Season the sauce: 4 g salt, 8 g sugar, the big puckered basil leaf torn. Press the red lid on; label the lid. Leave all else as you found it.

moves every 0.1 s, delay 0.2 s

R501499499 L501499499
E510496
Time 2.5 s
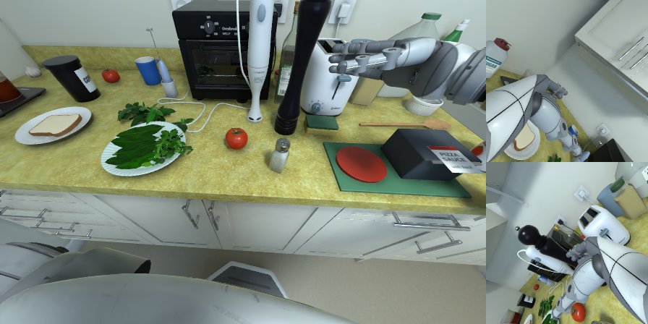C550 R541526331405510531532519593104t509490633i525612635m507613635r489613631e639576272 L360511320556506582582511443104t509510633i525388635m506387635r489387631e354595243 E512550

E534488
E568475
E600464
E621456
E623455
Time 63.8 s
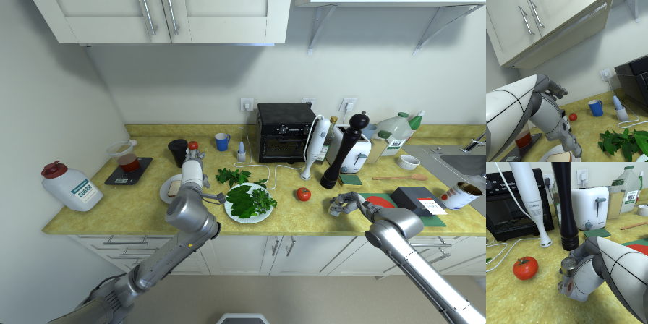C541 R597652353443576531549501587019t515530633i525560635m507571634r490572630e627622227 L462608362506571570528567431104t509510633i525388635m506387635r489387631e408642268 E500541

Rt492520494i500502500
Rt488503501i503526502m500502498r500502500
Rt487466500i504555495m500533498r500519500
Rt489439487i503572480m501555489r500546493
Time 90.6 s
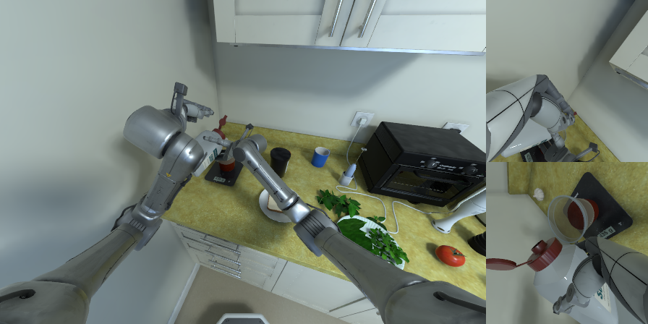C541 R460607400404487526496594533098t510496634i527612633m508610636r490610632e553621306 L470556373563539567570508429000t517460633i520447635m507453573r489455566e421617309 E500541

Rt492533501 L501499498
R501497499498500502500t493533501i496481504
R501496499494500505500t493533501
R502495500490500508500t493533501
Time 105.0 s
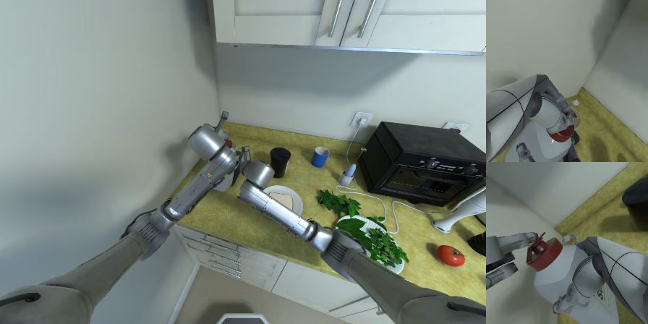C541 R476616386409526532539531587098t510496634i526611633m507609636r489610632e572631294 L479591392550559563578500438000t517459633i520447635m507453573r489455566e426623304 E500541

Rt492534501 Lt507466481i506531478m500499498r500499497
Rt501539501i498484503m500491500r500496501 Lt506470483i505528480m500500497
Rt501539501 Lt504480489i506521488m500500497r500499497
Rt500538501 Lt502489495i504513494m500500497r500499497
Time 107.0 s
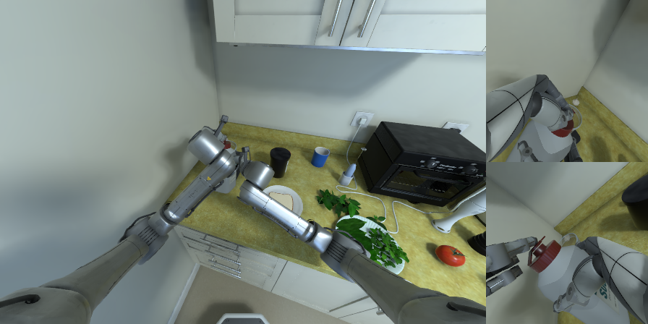C541 R475616386409525532539532587099t510498634i524615632m504611635r488612632e572631294 L479593392550558564578501438000t519451631i518443636m507451568r489453560e425624303 E500541

Rt500537500 L495486503t504481491i505529485m500501505r500501505
R502497494502501499500t500536501 L495480499t507468483i507538477m500500497r500500497
R505504485506504498500t500535501m502488501 L499485486498502501500r500500497e498493506
R507509474509507497500t500535501 L505496469498503502500t504469483m500500497r500500497e497502497
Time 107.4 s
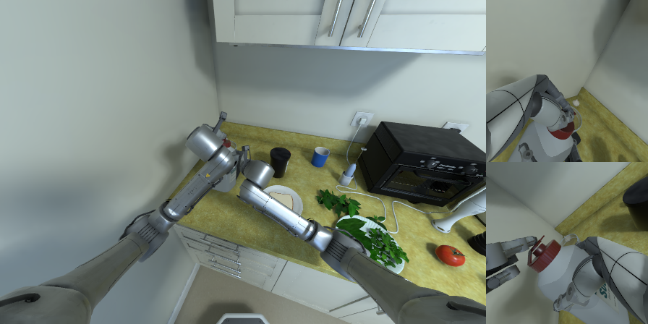C541 R476615386409525532539530587098t510499634i525615632m505612635r489612631e572631294 L477589393550559563578500438000t518454632i519445635m507453576r489456567e425622305 E500541

R509511466512509496500t501536501 L507503456498504503500t504470483m500500497r500499497e498510489
R509513463514510495500t501537501 L508509451497504503500t503470483m500500497e500515484
R508516464514510495500t501537501 L507512453497504502500t503470484m500500497r500499497e500515482
R506516471511508497500t501537501 L506515463497504502500t503470484m500500497r500499497e498513484
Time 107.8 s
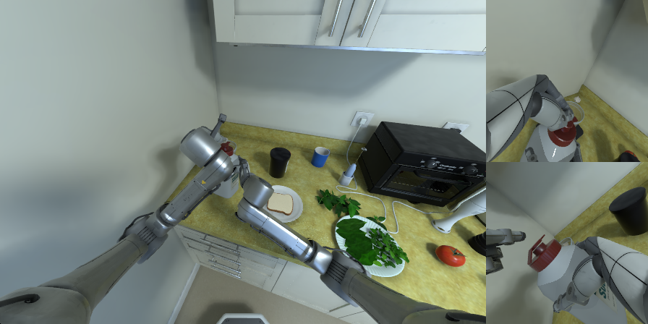C541 R480620375415524547551513585099t510498634i525615632m505612635r488612631e569641277 L479590378551562559575501434000t518452632i518444636m507453572r489455563e424625302 E500541

R503517483506504499500t501537501m501489501 L504516478497504503500t505477488i507532483m500500497
R501514493503501500500t501537501 L502514492497504503500t503485493i505523489m500500497r500499497
R500512498501500500500t502537501 L500512498497504502500t501493496i503515494m500499497
R500508498t502537501 L500508499497504502500t500502499i502505498m500499497r500499498
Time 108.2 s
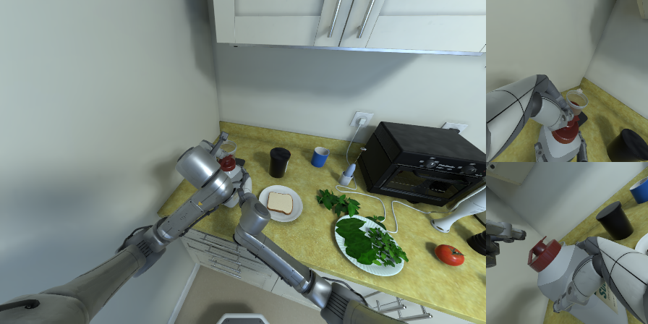C541 R481626369419521556557502582099t510498635i525615632m505612635r488612631e566647264 L481596368552566554572501430000t518453632i518444636m507453568r489454560e423630297 E500541

Rt502537501 Lt499504500i501501500m500498499r500499500
Rt502537501 Lt499503500m500499503r500500503
R501499499t502537501 Lm500500505r500501504
Rt502537501m500489501 Lt501496499i501506498m500501506r500502505
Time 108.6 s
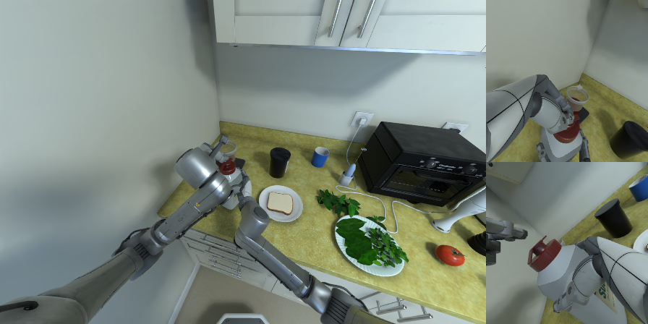C541 R481628368419521556557502582099t510498634i525615632m505612635r489612631e565648262 L481598368553568550569500428000t517458632i519444636m507452567r489453559e422630296 E500541

Rt503537501 Lt504482493i504520490
Rt503537501 Lt506470484i506532480m500500501r500500501
Rt503537501 L500500500t505475487i506526484m500500497r500499497
Rt503537501 Lt503484492i504518491
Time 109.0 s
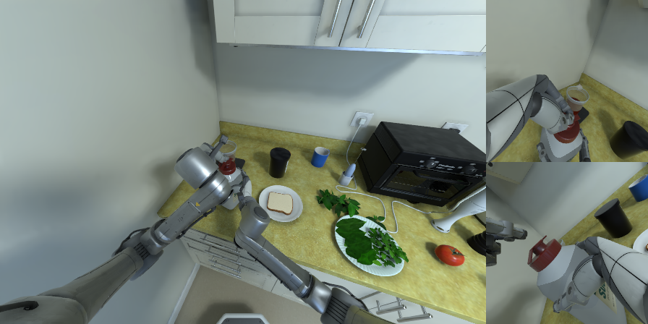C541 R481629368419521556557502582099t510498634i525615632m505612635r489612631e565648262 L481598368553569550569500428000t518456631i518447634m507452572r489455564e422630296 E500541

Rt503537501 Lt502494497i503510496m500500497
Rt503537501r499494501 Lt499503500i501501500m500500497r500499497
Rt504537501 Lt499505501i500497502m500499498r500499498
Rt504537501 L500497499t499505501i499497501m500499500r500499500
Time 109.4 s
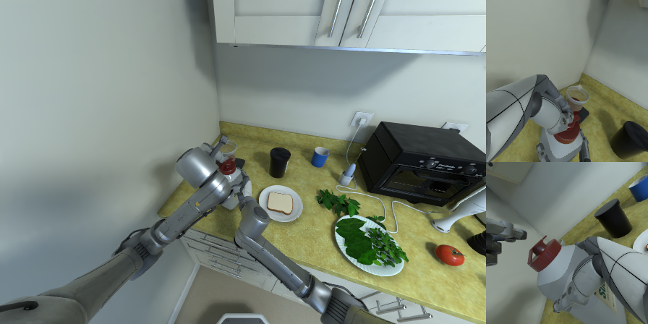C541 R481629368419521556557502582099t510498634i525615632m505612635r489612631e565648262 L481599368553569550569500428000t518456630i520445635m507452568r489454560e422630296 E500541

Rt504537501 L500487499t499507501i500493502m500500503r500501503
Rt504537501 L500474499t498513502i498485502m500501506r500502505
Rt504537501 L499462500502500499500t497517502i497479501m499501511r500504508e507481523
R500498499t504537501 L496454501504500497500i498483499r500501507e505478525
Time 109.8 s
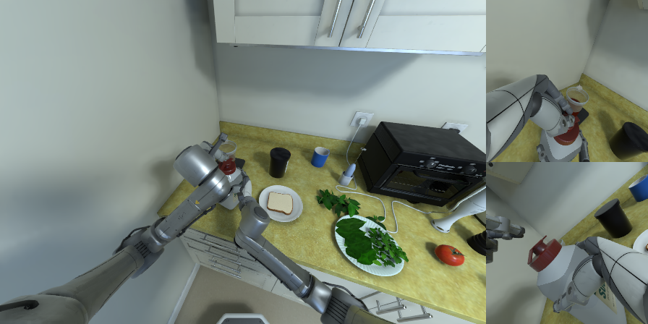C541 R481629368419521556557502582099t510498634i525615632m505612635r488612631e565648262 L481594369553568550569500428004t516465632i519437637m507452570r489454562e424628299 E500541

R496488500t504537501 L490451502508500495500t499507501i499490499m500500506r500501506e500481520
R490477501t505537501m500489501 L486452504511500493500t500501500r500500504e495486513
R473476502500498500500t505537501e483493523 L482453505514499492500t500499500i499499500m500500501e491490508
R455486503500496500500t505537501e472492524 L482454505515499491500i499501499e490493505
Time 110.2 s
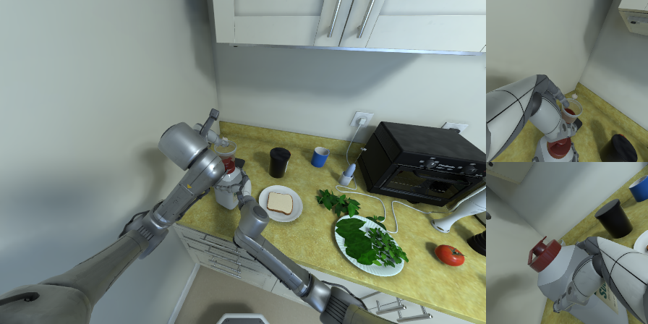C541 R479625369419521556557502582099t510498635i524615632m504612635r487612631e564647264 L477575370557560556569502428025t514478633i517420637m507453580r489456570e424621307 E500541

R445495505500495500500t505536501e463492522 L484461504513500491500
R443497506500495500500t505536501e460490520 L487468504511500493500t500499501
R443498506500495500500t505536501r501494501e465486526 L492480502507500496500
R445497505500495500500t505536501e476480537
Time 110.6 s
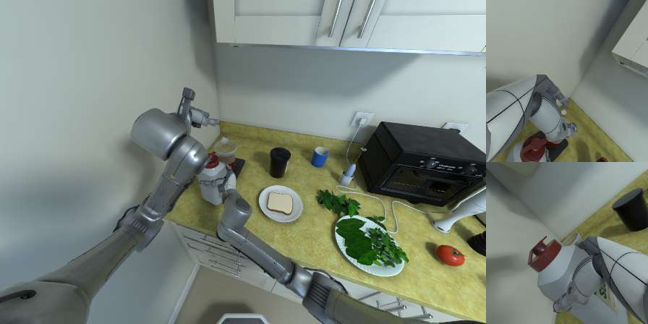C541 R459623371416521551552502585099t510498635i524615632m504612635r487612631e551644273 L471558373563542566570507429024t514477634i516421636m507453580r489457571e421617309 E500541

R453500505500496500500e485476542
R462503504500497500500e490476538
R477507502e495483526
R491509500500498499500e500491515
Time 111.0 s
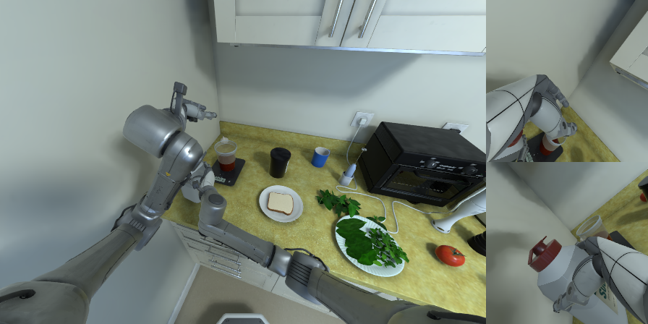C541 R439624374414521546547502588099t510498635i524615632m504612635r488612631e543636287 L470556374563540567570508429023t514476634i516421636m507453580r489457571e421617309 E500541

R500510499e503497506
R502508498e502499502
R501504498e500499501 Lt500499500
R501501498500500500500e500499501
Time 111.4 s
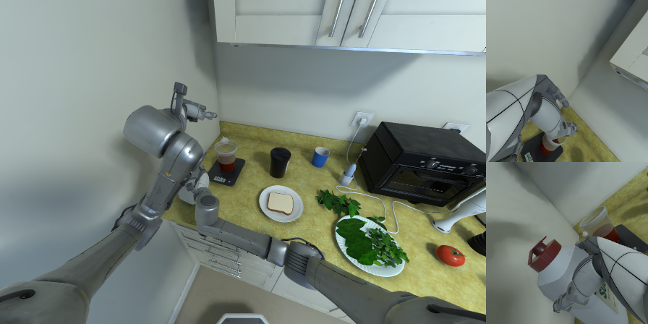C541 R436628374413521545546502589099t510498635i524615632m504612635r488612631e543634290 L470556373563539567570508429023t514476634i516421636m507453580r489457571e421617309 E500541

hold
R501500500
R501498499
hold
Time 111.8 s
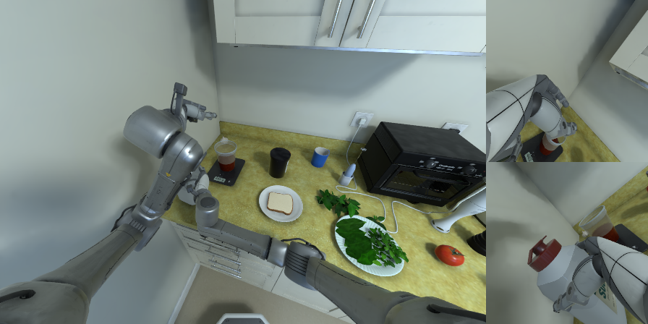C541 R436629374413521545546502589099t510498634i525615632m505612635r488612631e543634290 L470556374563539567570508429022t514475634i516421636m507453580r489457571e420617309 E500541

R501498499
L502498498
R501499499t505533501i499482504m499490500r499494501
Rt502514502i500492503m500495501r500497501
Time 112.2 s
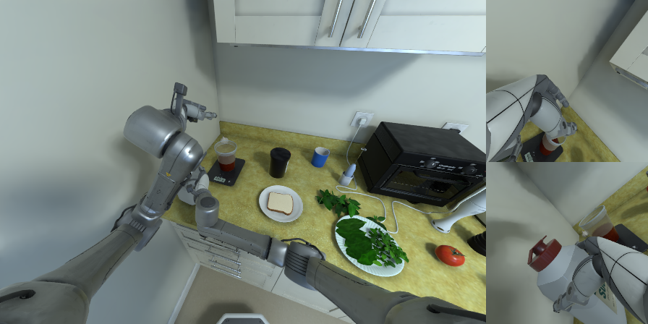C541 R436629374413521545546502589099t510498635i525615632m505612635r488612631e543634290 L470556374563539567570508429022t514475634i516421636m507453580r489457571e420617309 E500541

R501499499500500500500t500499500i500501500m501500500r501500500
Rm500501500r500501500
Rt500502501i500499500m500501500r500501500
Rt500504502i500499500m500501500r500501500
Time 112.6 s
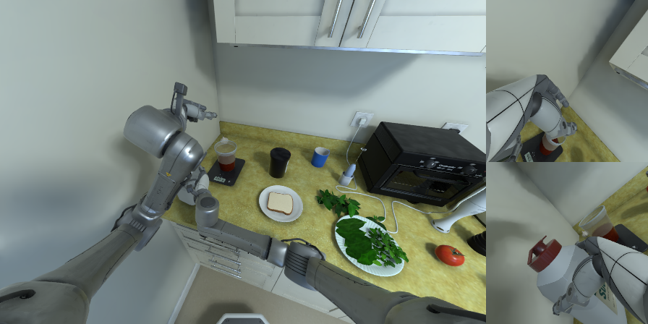C541 R436629374413521545546501589104t509493633i525619631m505613635r489613631e543634290 L470556374563539567570508429022t514475634i516421636m507453580r489457571e420617309 E500541

Rt501504502i500500499m500502499r500502499
Rt500502500i500505496m500506496r500505497
Rt499493496i499511492m501509494r500505496
Rt498486492i499516487m501511492r500510493
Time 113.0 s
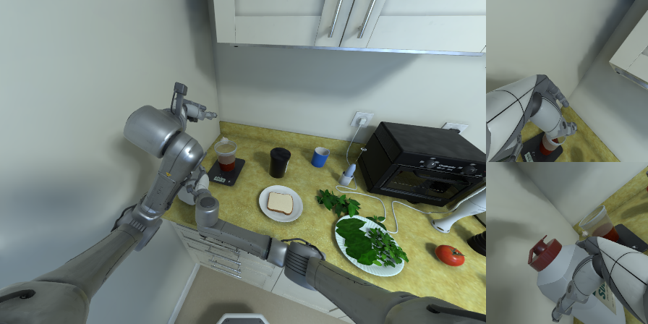C541 R436629374413521545546501589104t509489633i525621628m505617633r488617630e543634290 L470556374563539567570508429022t514475634i516421636m507453580r489457571e421617309 E500541

Rt498483491i500512491m501507495r500509494
Rt499492496i500504497
Rt500497499i500499502
Ri500497503
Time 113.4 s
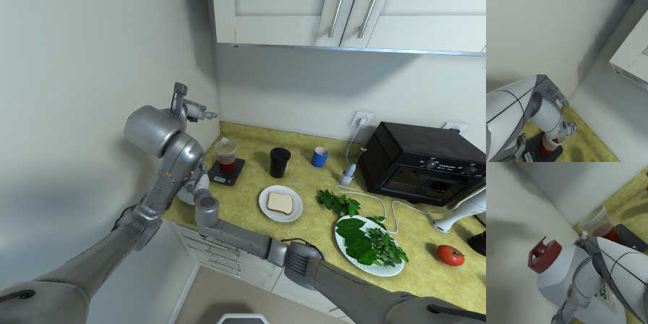C541 R436629374413521545546502589104t507478626i525636617m506627626r488627623e543634290 L470556374563539567570508429022t514475634i516421636m507453580r489457571e420617309 E500541

Ri500497503
Ri500497503
Ri500497503
Ri500497503
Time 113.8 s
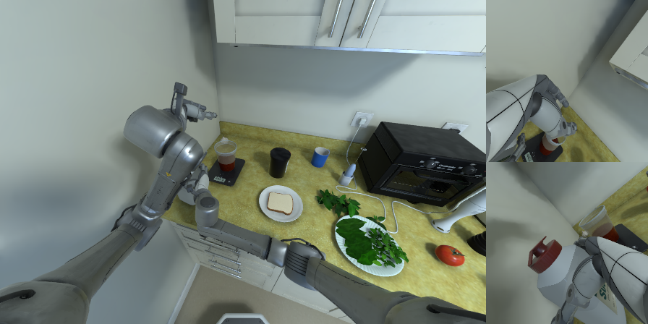C541 R436629374413521545546502589104t507477626i524633621m506627626r488628622e543634290 L470556374563539567570508429022t514475634i516421636m507453580r489457571e420617309 E500541

Ri500497502
R509496495i500497502
R521492490501500500500i500497502
R533486484e531507495
